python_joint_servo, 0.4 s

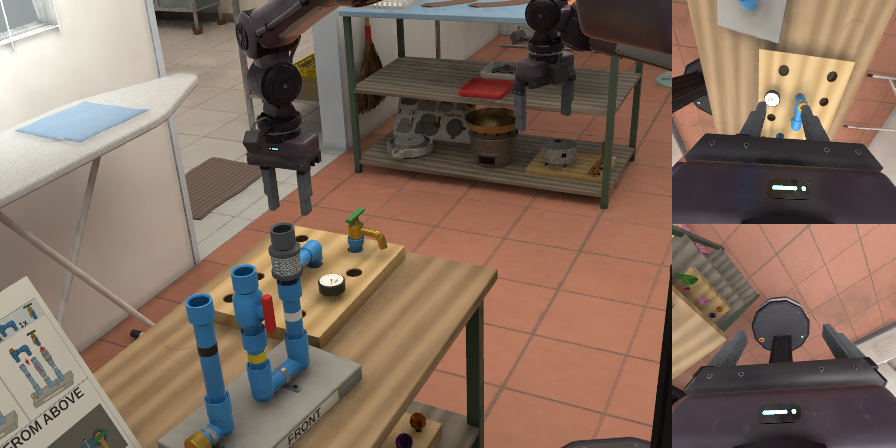R joints -4 3 -29 113 0 -108 29, 371 -57 1015, 0 0 -100, 0 -100 0, 110. L joints 57 95 -83 97 -65 0 34, 325 539 1027, -1 0 -100, 85 53 -1, 50. Torso joints 930. Base. Camera -760 1041 1588, 79 -42 -45, -51 -86 -8
right.servo_j([-0.077, 0.044, -0.506, 1.978, 0.006, -1.890, 0.502])
right.gripper.move(0.110)
left.servo_j([0.996, 1.654, -1.443, 1.684, -1.128, -0.006, 0.587])
left.gripper.move(0.050)
torso.move(0.930)
base.move(0.000, 0.000, 0.000)

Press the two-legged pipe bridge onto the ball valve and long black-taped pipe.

right.servo_j([-0.079, 0.046, -0.507, 1.975, 0.006, -1.882, 0.503])
left.servo_j([0.968, 1.363, -1.489, 1.463, -1.051, -0.069, 0.611])
torso.move(0.933)
